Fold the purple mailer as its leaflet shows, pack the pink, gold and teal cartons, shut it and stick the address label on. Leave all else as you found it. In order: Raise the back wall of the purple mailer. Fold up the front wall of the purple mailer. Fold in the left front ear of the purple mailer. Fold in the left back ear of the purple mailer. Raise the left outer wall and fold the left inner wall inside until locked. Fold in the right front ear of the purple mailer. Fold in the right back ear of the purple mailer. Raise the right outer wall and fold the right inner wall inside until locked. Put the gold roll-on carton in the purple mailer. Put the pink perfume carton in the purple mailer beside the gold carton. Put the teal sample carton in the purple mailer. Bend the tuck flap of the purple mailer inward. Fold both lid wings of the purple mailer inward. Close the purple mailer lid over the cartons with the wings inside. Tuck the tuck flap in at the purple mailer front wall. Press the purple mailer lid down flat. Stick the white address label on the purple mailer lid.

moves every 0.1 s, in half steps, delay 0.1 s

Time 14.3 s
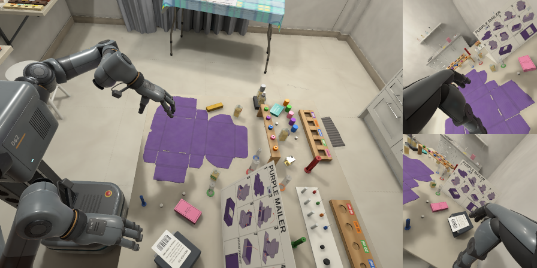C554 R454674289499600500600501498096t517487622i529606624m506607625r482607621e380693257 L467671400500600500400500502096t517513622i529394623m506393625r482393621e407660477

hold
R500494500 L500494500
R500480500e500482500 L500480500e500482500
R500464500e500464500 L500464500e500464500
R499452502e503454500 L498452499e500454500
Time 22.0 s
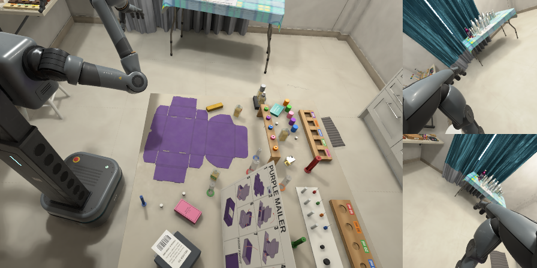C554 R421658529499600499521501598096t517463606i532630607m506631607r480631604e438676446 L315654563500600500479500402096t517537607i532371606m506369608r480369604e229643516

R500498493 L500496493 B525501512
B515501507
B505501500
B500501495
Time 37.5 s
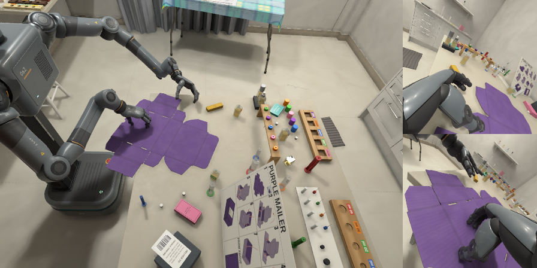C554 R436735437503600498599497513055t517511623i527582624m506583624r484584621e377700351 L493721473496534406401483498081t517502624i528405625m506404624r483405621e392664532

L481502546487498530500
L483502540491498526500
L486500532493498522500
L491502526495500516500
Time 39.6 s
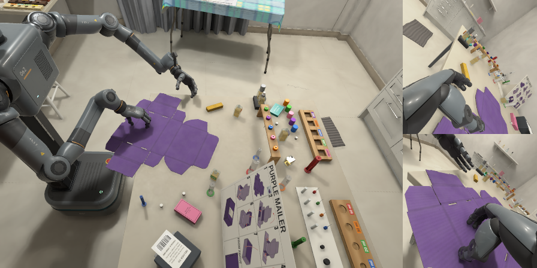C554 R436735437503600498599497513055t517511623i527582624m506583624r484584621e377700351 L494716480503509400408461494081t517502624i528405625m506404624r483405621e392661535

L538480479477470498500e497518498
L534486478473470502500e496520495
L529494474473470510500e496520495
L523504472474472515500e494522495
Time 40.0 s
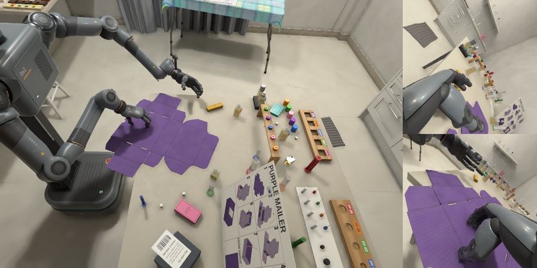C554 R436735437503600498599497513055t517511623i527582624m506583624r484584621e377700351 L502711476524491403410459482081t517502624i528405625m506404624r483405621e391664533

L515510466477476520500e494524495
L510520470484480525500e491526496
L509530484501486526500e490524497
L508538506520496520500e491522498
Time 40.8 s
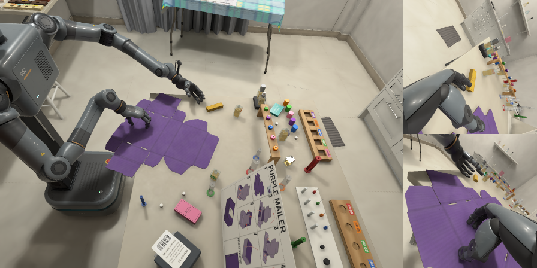C554 R436735437503600498599497513055t517511623i527582624m506583624r484584621e377700351 L506721475536508407426442466081t517502624i528405625m506404624r483405621e388673532

L469522529523532502500
L462518527514534501500r500496500
L460514523508534499500r499494499
L460510520505532496500r499493499
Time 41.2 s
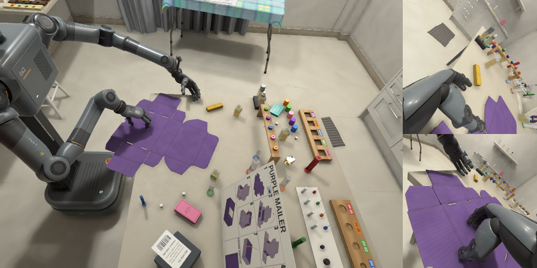C554 R436735437503600498599497513055t517511623i527582625m506583624r484584621e377700351 L499723480514521403418447477081t517502624i528405625m506404624r483409622e385676533

L462506517503530492500r499493499
L466502515500526493500
L473498512499520494500
L480494510498516493500
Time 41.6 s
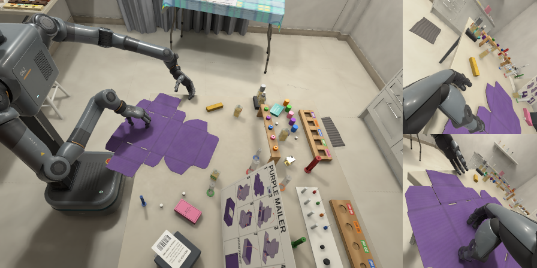C554 R436735437503600498599497513055t517511623i527582624m506583624r484584621e377700351 L491723483497523403412453492081t517502624i528405625m506404624r483403621e383678534

L488494506499512494500r500501500
L495498504500506497500r500503500
hold
hold
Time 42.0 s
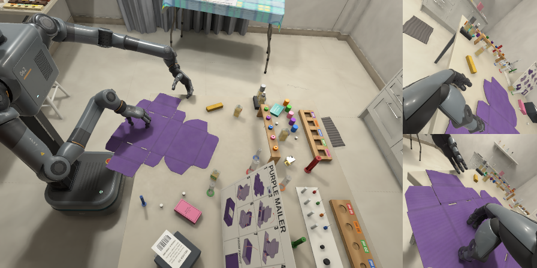C554 R436735437503600498599497513055t517511623i527582624m506583624r484584621e377700351 L487721485490522403410456500081t517502624i528405625m506404624r483403621e383678534

hold
R501504498 L498500499508504496500t500499500m500501500r500501500
R500496497499502502500 L495498496516508492500t500498500i500502500m500503500r500502500
R501490496499504502500 L489496494525514486500t500493501i500503500
R502486494500506500500t500499500i500501500 L485494494534520481500t500498500i500501500r500503500
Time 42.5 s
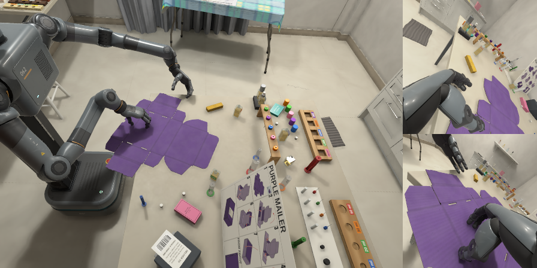C554 R436735437502600498599498513055t517511623i527582625m506583624r484584621e377700351 L487721485488526404409458500080t517502624i528405625m506405624r483405621e382678535

R500488493500508500500 L482492491540522477500t500495500i500502500m500502500
R500494490500512500500 L480494490540524477500t500486500i499508501m500505500r500503500
R501498488500514500500 L480496490540524477500t500501500i500500499m500501500
R502500487500512500500 L480496490540522477500t500491500i500506500m500504500r500503500
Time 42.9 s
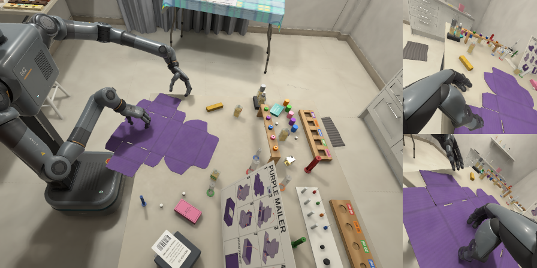C554 R436732435502600498600498506056t517510623i527583625m506583624r484584621e377701351 L483721483480555419404473505069t517494624i528409625m506409624r483408621e381673539

R502498487500512500500 L478496489541522478500t500505499i500499499m500501500
R501498488500512500500e502500501 L478494489541524478500t500501499i500502500m500503500r500503500
R501500488500512500500 L480494487540524477500
R503500490500512500500 L480496487540524477500t499500500i500502500m500503500r500503500
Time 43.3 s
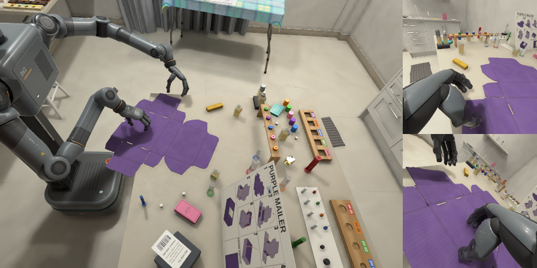C554 R436732433502600498600498498056t517510623i527583625m506583624r484584621e376701352 L479721482480577440402486514063t517491624i527413625m506411624r484411621e379668543

R503500490500514500500 L477498488540522477500t500495500i500503500m500501500
R501500488500514500500 L477498488540522477500t500498500i500502500m500502500r500503500
R502498487500512500500 L477498488541524478500t501494500i500503500m500502500
R502498487500512500500 L477500488540524480500t501488500i499507500m500505500r500503500
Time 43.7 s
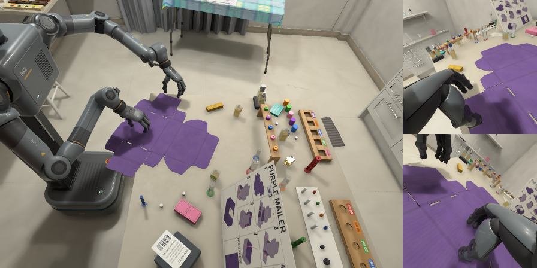C554 R437732430501600498599498487056t517510623i527583625m506583624r484584621e376702353 L474721481489595472405498530060t517491623i527415625m506413624r484414621e377664546

R502500487500514500500 L480508490534520481500t500499500i500501500m500501500
R501500488500512500500 L483518492526516485500t500503500m500501500e496500502
R502504491498510499500 L489532494517510490500i500498500
R502508494498508499500 L495540496
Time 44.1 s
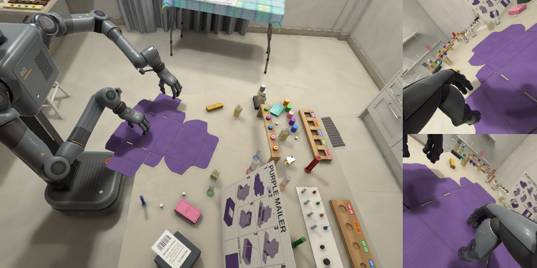C554 R437732427501600498597498478056t517510623i527583625m506583624r484584621e375703353 L469723479501600498410501544053t517487624i527417625m506416624r484417621e376664546

R501510496500506500500 L498546499
R501510498 L499542502500500500500
R500510500 L500534500
R497508500 L500524500
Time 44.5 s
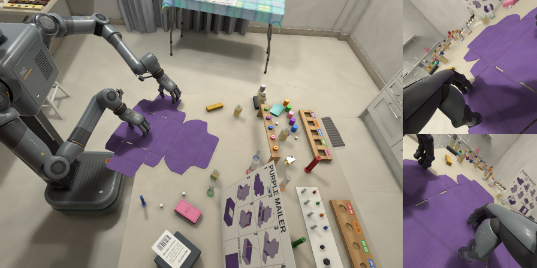C554 R438734426501600497596498473056t517510623i527583625m506583624r484584621e374704354 L469732479503600501411502546057t517490624i527417625m506416624r484417621e376668545

R498506499 L499518502
R503506500 L499522502t500499500
R504506501499500502500 Lt500499500
Rt500500501
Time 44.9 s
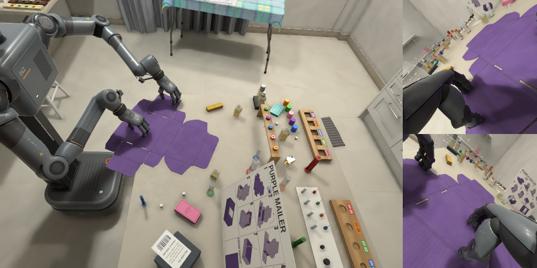C554 R437735426502600498596498473056t517510623i527583625m506583624r484584621e374704354 L469734479503600502411502546058t516491623i527417625m506416624r484417621e377669544

Lt501498501
Lt501497501i500499500
L496520505
R503506500500496500500 L494518505500498500500
R506504499500492500500 L490514510498494499500t501497500
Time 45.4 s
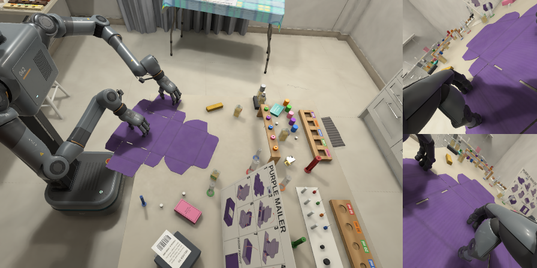C554 R437735426501600497596498473056t517510624i527583625m506583624r484584621e374704354 L469733479502600502411501546058t516491624i527417625m506416624r484417621e377669544

R507504498498488499500 L482512514498488499500
R508504499498484499500 L475512516498484499500
R508504499498482499500 L471512516498482499500t501504501
R510504497498482499500t499504499e505486476 L470512517500482500500t501507501
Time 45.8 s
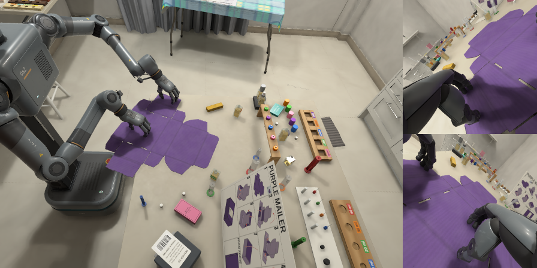C554 R438735426501600497598499481059t517507624i527583625m506583624r484584621e374703352 L466733481503600502408502539050t517483623i527416625m506416624r484417621e374670546

R510504497500482500500e505486476 L468512516500482500500t501509501
R511504498500482500500t499505499e504488478 L469512515500480500500t500511500
R510504500500482497500t500504500 L469512515500480500500t500511500
R510504500500482497500 L468512513500482500500t500512500
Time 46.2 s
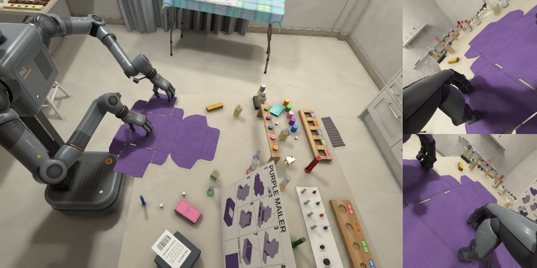C554 R440735426501600497600499493058t516509623i527583625m506583624r484584621e375700348 L461733483503600502404502529050t517483624i527416625m506416624r484417621e368671548

R510504500500482500500 L466512512500482500500t500511500
R511504498500482500500t501504500 L468512509500482500500
R508504499500486500500 L474512508500484500500t500509500
R506504499500490497500t501504500 L481512506500488500500
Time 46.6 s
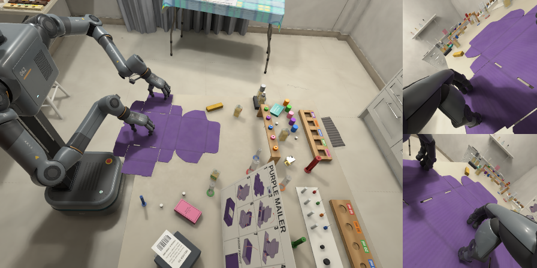C554 R442735426501600498600499508057t516510623i527583625m506583624r484584621e376698344 L454733486503600502401502514058t517490624i527416625m506416624r484417621e363672550

R504504501 L488512503t500506500
R503504500500498500500t500503501 L493512502e498496503
Lt500497500i500503500m500501500e499496502
Lt501488500i499507500m500503500
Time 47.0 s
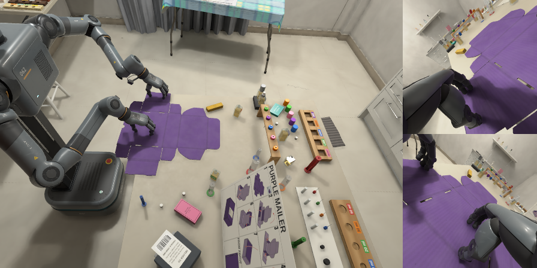C554 R442735426502600498599499512056t517511623i527583625m506583624r484584621e376697343 L452733486503600502400502509059t517492624i527416625m506416624r484417621e362672550

L496512502t501481498i499511499m500505499
R503504500498498499500 L493512502500498500500
R504504501498496499500 L492512504500496500500t501487499i500503500m500501500
R504504501501494498500t500501500 L492512504500492500500t501496500i500497501
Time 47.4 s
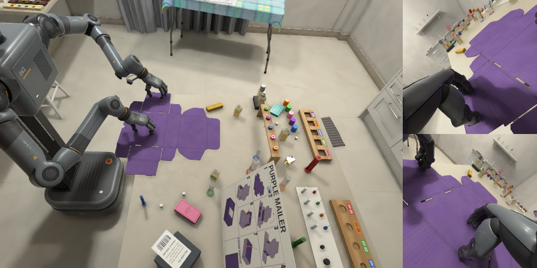C554 R442735426502600498599499512055t517512624i527583625m506583624r484584621e376697343 L451733486502600502400502508048t516486623i526424624m506420624r484417621e362672551

R506506499501492498500 L488512503500490500500t501501501i501495501m500498501
R504506498500492500500t500501499 L486512502500492500500t500505500i501495500m500498500
R504506498 L488512503500494500500t501507501m500498500
R504506498498498499500 Lt500509501i500497500
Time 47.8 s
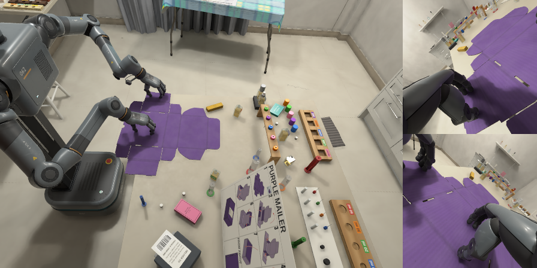C554 R443735426502600498598499518056t518510624i527583625m506583624r484584621e376696342 L449733487502600502400502503040t517477623i526421625m506419624r484417621e360672551

Lt500510501m500499500
hold
Rt498502500 Lt500510501i500498500
Lm500499500
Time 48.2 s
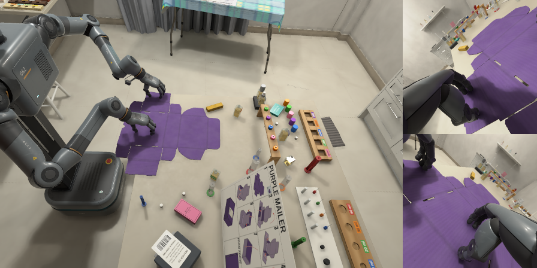C554 R443735426502600498598499518056t518510623i527583625m506583624r484584621e376696342 L448733487503600502400503502045t517480622i527419625m506418624r484417621e360673551

R501506498 L494512501
R500508497 L490512500
R497510498 L487512500t500508501
R492510497 L487512500
R490510497t498500501 L490512500
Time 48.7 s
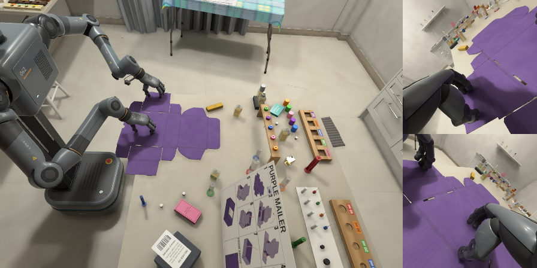C554 R443735426502600498598498518056t517511623i527584625m506583624r484584621e376696342 L447733487503600502400503502048t517482623i527417624m506417624r484417621e359672551

R491510498 L490510500
R494510498t498497501 L492494501
Rt499495500i500499500 L497474500498498503500t500505500
Rt499493500 L516456499489498504500i500501500
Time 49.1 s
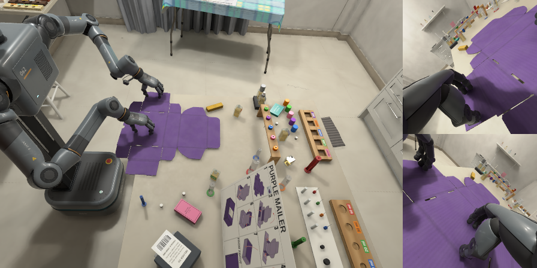C554 R441735426502600498598498518052t516515624i527584625m506583624r484584621e375696341 L446733487502600502400502501054t517487624i527416624m506417624r484417621e358672552

L528452499477496508500t500503500i500499500m500499500r500499500
Rt500494500i500498500 L542468501464492511500t500504500i500497500m500497500r500497500
Rt500493500 L554484501455490514500t500503500i500498500m500498500r500498500
Rm500501500 L558494499451490516500t500504500i500496500m500496500r500496500
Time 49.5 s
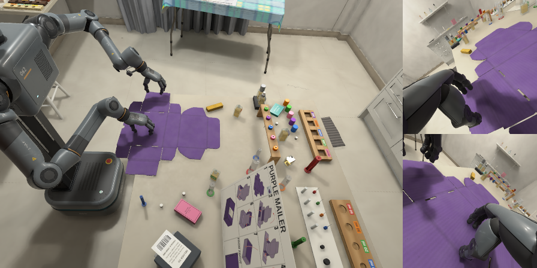C554 R441735426503600498598498518054t516513624i527584625m506583624r484584621e375696341 L451725486497599486400496498058t517490623i527416625m506416624r484416621e360668553

Rt501493500 L558496499451488516500t500502500i500498500m500498500r500498500
Rt501493500 L557498500450488517500t500504500i500496500m500496500r500496500
Rt501493500i500499501 L557498497449488515500t500502500i500498500m500498500r500498500
Rt501493500 L557498497449488515500t500504500i500496500m500496500r500496500
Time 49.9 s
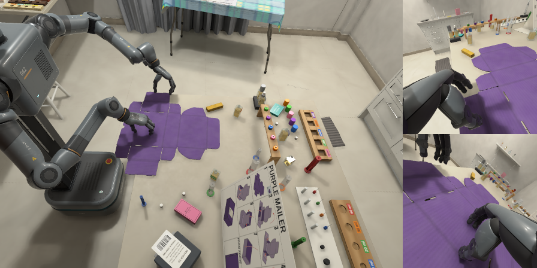C554 R441735426503600498598498518055t516511624i527582624m506584624r484584621e375696341 L463723485487586451402482494064t517494623i527413625m506413624r484412621e365669551

L557500497451488516500t500502500i500498500m500498500r500498500
Ri500501500 L555500496451488516500t500504500i500496500m500496500r500496500
L554502495451488516500t500502500i500498500m500498500r500498500
Ri500502499 L554500495449488515500t500504500i500496500m500496500r500496500
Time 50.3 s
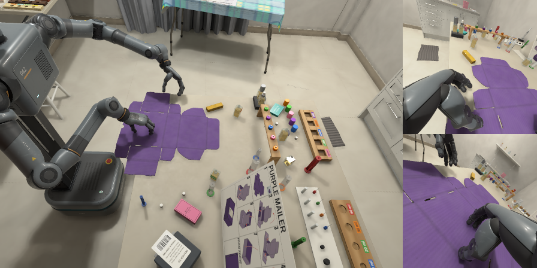C554 R441735426503600498598497518056t516510624i527581625m506584624r484584621e375696341 L475722483483560422405468496071t517497624i528409625m506409624r483409621e372675544

L551502495452490514500t500502500i500498500m500498500r500498500
Rt501494499i500503500 L539502494463492513500t500503500i500497500m500497500r500498500
L527502498477494508500
L513500500489496504500i500499500
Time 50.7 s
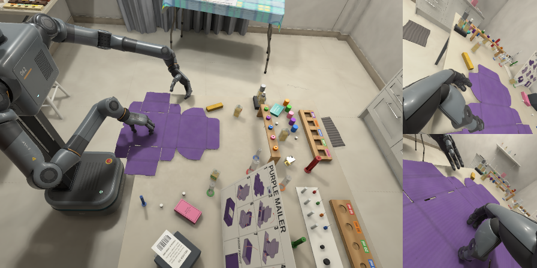C554 R441735426503600498598498518056t517510624i527582624m506584624r484584621e375696341 L485721482484531406409458502077t517500624i528406625m506406624r483406621e382681532

Ri500503500 L504500501
hold
hold
R497510498498500499500i500503500
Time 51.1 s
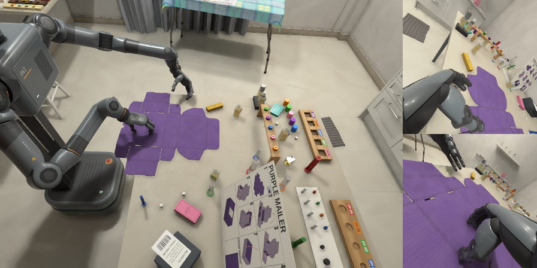C554 R441735426503600498598498518057t517510623i527583625m506584624r484584621e375696341 L487720481485524404410456503080t516502623i528405625m506405624r483405621e383682530

R496510499499500494500t501494500
R494510498500500490500t500494501 L503500500
R494510498501500486500 L504500498
R493510500500500483500i500503501 L504498498
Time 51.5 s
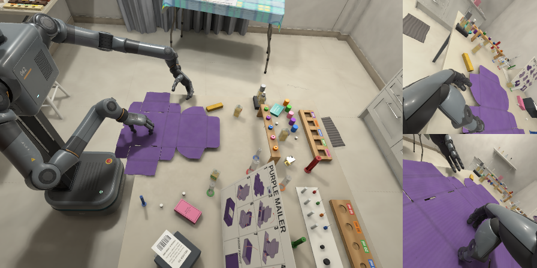C554 R441735426509600498598492519057t517510623i527583624m506584624r484584621e374697341 L488720481485524404410456503080t516502623i528405625m506405624r483405621e383682530

R491510498500500480500t500495500 L506500499
R491512498500500477500e483506490
R493512500500500477500i500501500e484504491 L503500500
R494512498500500480500 L503498500
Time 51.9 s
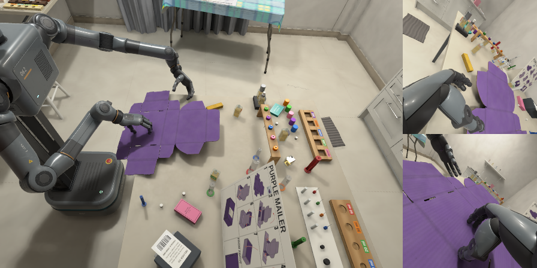C554 R440735426525597498595476518058t517510624i527585625m506584624r484584621e370698339 L488720481485524404410456503080t516502623i528405625m506405624r483405621e384682529

R496512499499500484500i500500499 L504498498
R496512499498500489500 L501500488
R498510499499500492500i500499500 L501502476497500500500
L499502454494498501500e500504497
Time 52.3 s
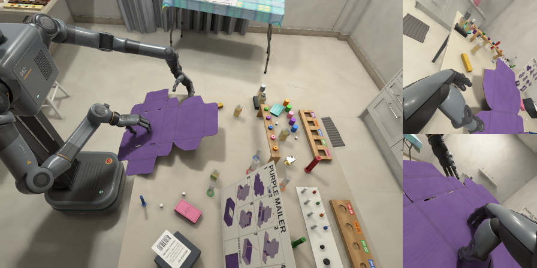C554 R440735426536593498592465519059t517509624i527585624m506584624r484584621e367699338 L489720479485524404410456503080t516502623i528405625m506405624r483405621e384682529

L498500439493496502500e498508496
Ri500499500 L499500432494496505500e498512493
Rt500497500 L497502433494496505500e500514490
L499502447e500510490
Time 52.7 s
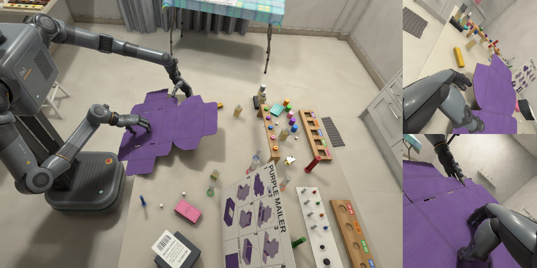C554 R440735426537593498592464519059t517508624i527584625m506584624r484584621e367699338 L488720466487519403411454503080t516502623i528405625m506405624r483405621e384683528

Rt500498500i500499500 L499500467497498500500e502504494
R501508498499500504500 L496496485497500500500
R501508498500500507500t500499500 L494492495500502500500
R504508498499500512500 L489486502501502498500
